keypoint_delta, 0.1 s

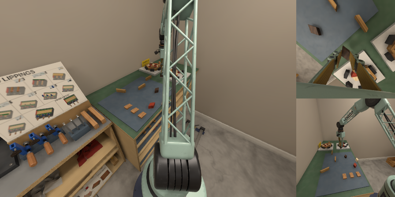R 156 468 964, 6 100 4, -6 -3 100, 35. Base. Head -52 41. Camera 600, 0 66 75, 100 0 0

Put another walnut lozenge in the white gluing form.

R546500524498502516502498504 B500500500
